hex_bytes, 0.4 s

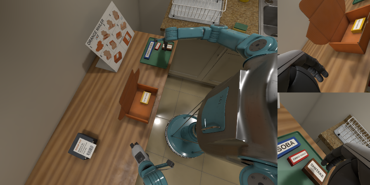R 147 753 680, 0 100 -1, 17 1 98, 66, tips 15 6 124, 21 87 126, 4 87 125. L -39 710 -31, 0 100 0, 66 0 -75, 40, tips 15 -19 124, 21 -74 126, 4 -74 125. Base. Camera 1762, -6 92 38, 100 7 0

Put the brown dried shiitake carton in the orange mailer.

769AE69967FF8028F94F8800800800800800800800800800800800800800800800968800800800800800800800800800800800800
